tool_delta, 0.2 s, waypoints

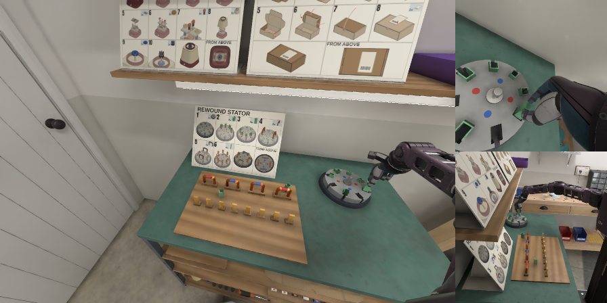R 562 478 385, -15 97 -19, 60 24 76, 5, tips 12 28 105, 13 53 106, 5 37 57, -9 35 50, -18 34 46. Base. Head -7 39. Camera 1419, 0 64 77, 100 0 0

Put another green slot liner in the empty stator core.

R499496502489500500495t501505499i501495499m500500499r500500500l501499500 B500500500 E501501
